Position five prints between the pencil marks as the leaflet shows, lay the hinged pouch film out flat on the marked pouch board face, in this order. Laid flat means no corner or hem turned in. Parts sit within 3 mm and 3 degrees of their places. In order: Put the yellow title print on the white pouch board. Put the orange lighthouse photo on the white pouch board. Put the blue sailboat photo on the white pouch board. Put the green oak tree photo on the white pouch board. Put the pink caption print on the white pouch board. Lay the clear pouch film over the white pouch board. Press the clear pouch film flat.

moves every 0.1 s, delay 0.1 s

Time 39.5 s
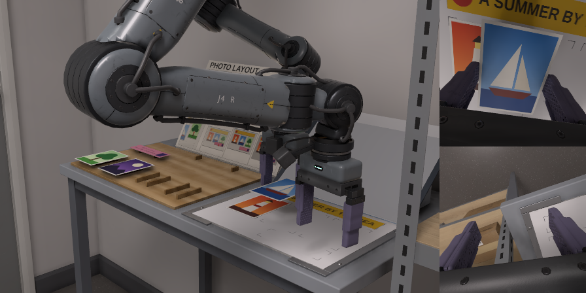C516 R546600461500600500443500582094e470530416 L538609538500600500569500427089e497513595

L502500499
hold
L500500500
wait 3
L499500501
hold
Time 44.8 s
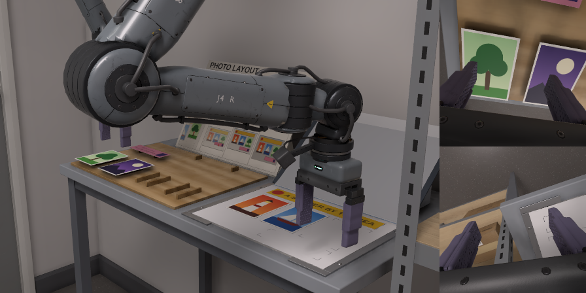C516 R546600462500600500443500582094e469530416 L427606628500600500568500427094e397469616

L484500515
L490500509
L495500504
hold
hold
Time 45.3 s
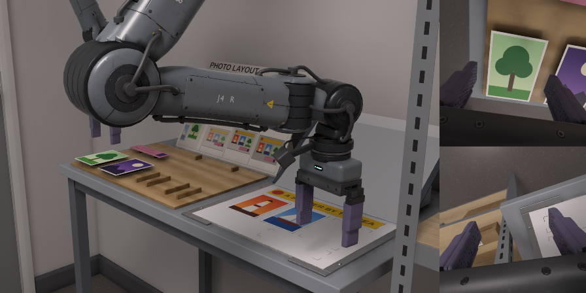C516 R546600462500600500443500582094e469530416 L420606634500600500568500427094e396467615

hold
hold
L498504497
L496508495
L495513493
L496516493500499499500
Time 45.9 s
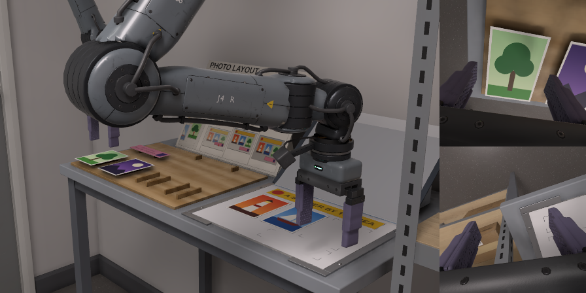C516 R546600462500600500443500582094e469530416 L419609632500600500568500427094e397468615

L497516495
L498514497
L499512499
L499510499
L500507500
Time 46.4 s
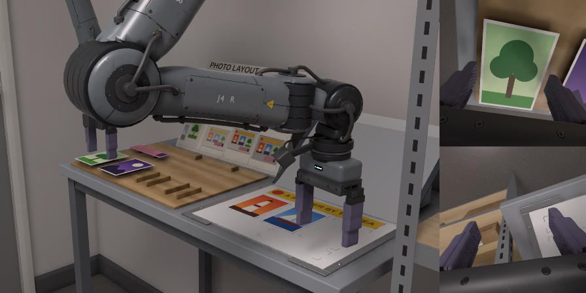C516 R546600462500600500443500582094e470530416 L418617630500600500569499427094e401474618

L500504500
L500502500
hold
hold
L500500500500500500497
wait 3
